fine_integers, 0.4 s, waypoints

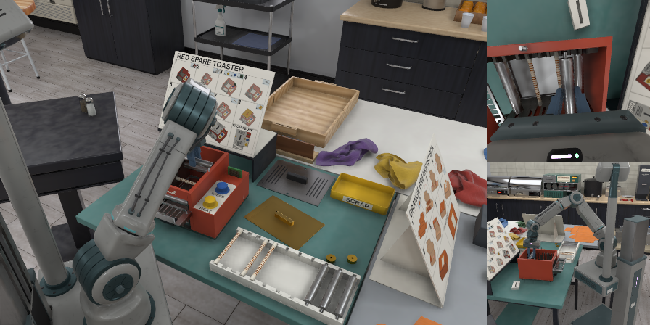R 364 444 152, 9 8 -99, 72 69 12, 23. Base. Camera 136 -634 913, 28 77 -58, 94 -35 0
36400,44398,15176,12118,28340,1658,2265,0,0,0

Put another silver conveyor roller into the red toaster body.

36394,44425,10385,12099,28346,1679,1464,-1,0,-2
